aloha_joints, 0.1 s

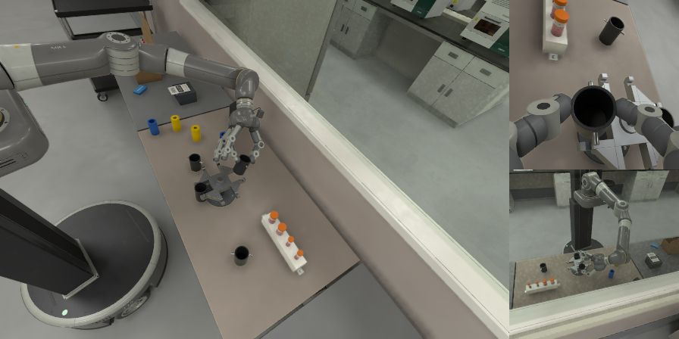R joints -13 98 -80 52 -115 -100 14, 616 -342 162, -53 -63 -57, -85 37 37, 39, tips 0 -33 175, 30 95 176, 0 29 177, -30 95 176. Torso joints 765. Camera 226 -703 788, 48 38 -79, 72 -69 11
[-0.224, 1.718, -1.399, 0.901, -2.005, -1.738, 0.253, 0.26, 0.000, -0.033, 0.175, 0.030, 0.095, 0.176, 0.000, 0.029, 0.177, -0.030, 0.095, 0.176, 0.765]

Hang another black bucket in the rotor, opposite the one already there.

[-0.216, 1.727, -1.393, 0.887, -2.001, -1.744, 0.270, 0.16, 0.000, -0.019, 0.172, 0.030, 0.095, 0.176, 0.000, 0.010, 0.171, -0.030, 0.095, 0.176, 0.765]
